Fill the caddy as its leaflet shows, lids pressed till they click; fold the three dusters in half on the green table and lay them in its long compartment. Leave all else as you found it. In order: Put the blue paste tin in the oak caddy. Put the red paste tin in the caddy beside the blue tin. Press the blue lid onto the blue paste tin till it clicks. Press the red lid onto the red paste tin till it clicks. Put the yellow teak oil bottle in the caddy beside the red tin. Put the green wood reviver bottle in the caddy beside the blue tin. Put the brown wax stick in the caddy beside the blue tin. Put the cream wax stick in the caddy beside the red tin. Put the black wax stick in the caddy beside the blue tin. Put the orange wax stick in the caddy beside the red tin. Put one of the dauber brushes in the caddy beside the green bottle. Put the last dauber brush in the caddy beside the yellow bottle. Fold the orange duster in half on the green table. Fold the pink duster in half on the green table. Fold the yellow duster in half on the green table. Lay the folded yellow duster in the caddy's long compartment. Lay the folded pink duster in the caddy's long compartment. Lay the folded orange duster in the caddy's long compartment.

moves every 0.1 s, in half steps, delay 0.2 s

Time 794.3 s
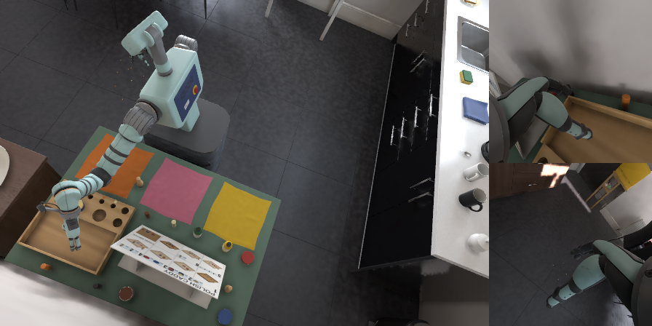C563 R410861564514599495407515532081t513490603i518589604m503590605e468866535 L391811302469593479445500583074t513504604i518417605m503417605e400830372

Re501500504
hold
hold
hold
hold
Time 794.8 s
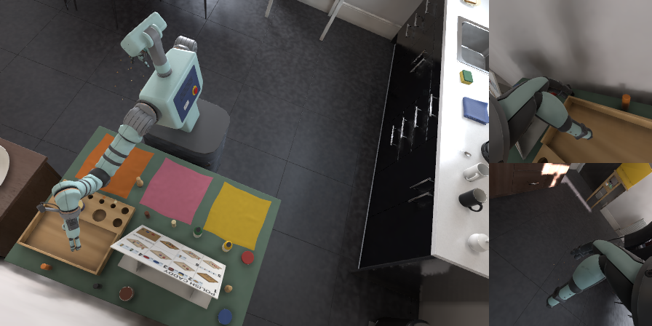C563 R410862564515599495407515532081t513490603i518589604m503590605e469868535 L391811302469593479445500583074t513504604i518417605m503417605e399831372

Le485498511
Le460488524
Le444480534
Le439474538
Le440466540
Le441458539
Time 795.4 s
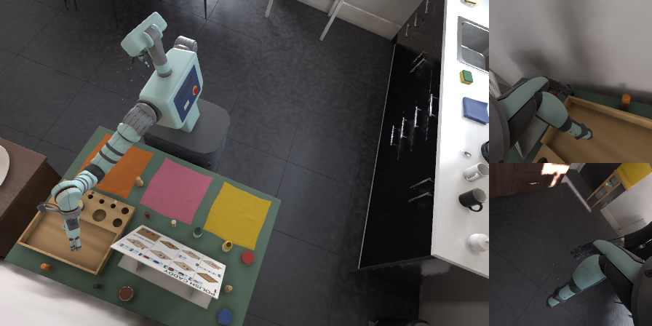C563 R411862564515599495407515532081t513490603i518589604m503590605e469868536 L391811302469593480445500583074t513504604i518417605m503417605e391828376

Le444452540
Le446446540
Le464460529
hold
hold
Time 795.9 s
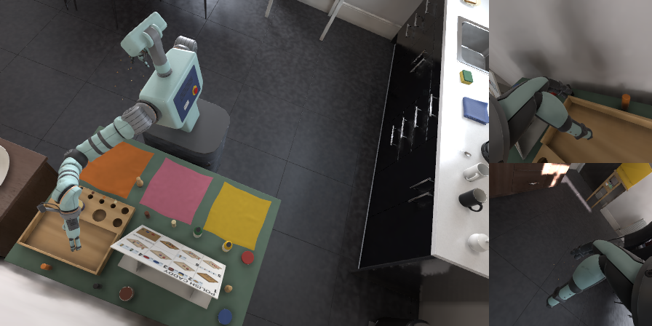C563 R410862564515599495407515532081t513490603i518589604m503590605e469868535 L391811302468593480445499583074t513504604i518417605m503417605e376815386

L507500496498496501500
L513502487496490501500
L523506475495482504500
L532510464493476504500
L534512459493474504500
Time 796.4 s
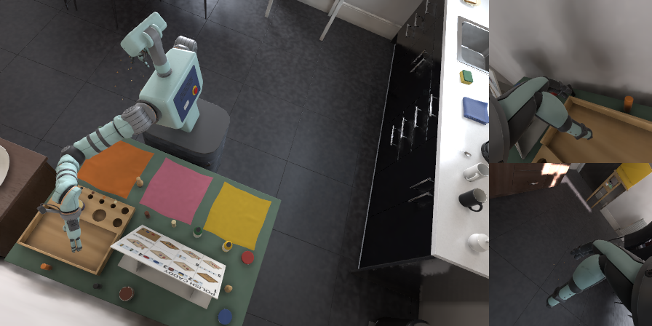C563 R410862564515599495407515532081t513490603i518589604m503590605e469868535 L392811301469592477442501581074t513504604i518417605m503417605e375814387

L534512459491474505500
L535514461491472505500
L535512461491472505500
L535512461491474505500
L534512459492474507500
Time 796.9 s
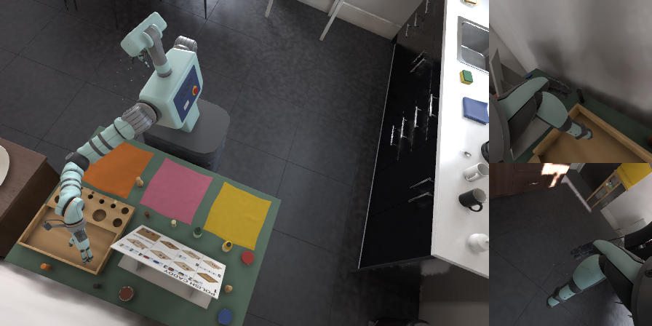C563 R410862564515599495407515532081t513490603i518589604m503590605e469868535 L401816289472589464424502564074t513504604i518417605m503417605e380816381

L535512461492472507500
L536514462491472505500
L536514464491472505500
L539514466493474504500
L542514467494478502500
